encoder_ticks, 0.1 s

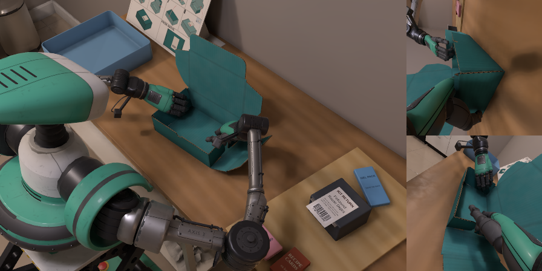R joints 72 58 -58 106 94 -69 -34, 506 -167 56, -1 -5 -100, 28 96 -5, 0, tips 65 96 80, 23 72 101, 5 75 107, -13 70 102, -31 63 88. L joints 55 61 -58 122 53 -37 -42, 541 114 31, 70 2 -71, -5 100 -1, 28, tips 15 -29 124, 21 -76 125, 4 -70 126, -12 -67 122, -27 -68 110. Torso joints 165. Base. Camera -132 -768 1157, 43 49 -76, 70 -71 -6
2864,2712,1385,3250,3117,1259,1662,0,65,96,80,23,72,101,5,75,107,-13,70,102,-31,63,88,2679,2742,1389,3432,2656,1628,1564,28,15,-29,124,21,-76,125,4,-70,126,-12,-67,122,-27,-68,110,165,0,0,2048

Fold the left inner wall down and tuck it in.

2865,2709,1381,3248,3112,1254,1664,0,64,96,80,23,72,102,4,75,107,-12,71,102,-31,63,87,2682,2742,1390,3432,2659,1626,1563,22,16,-39,121,21,-70,124,4,-68,124,-12,-69,122,-27,-70,110,165,0,0,2048
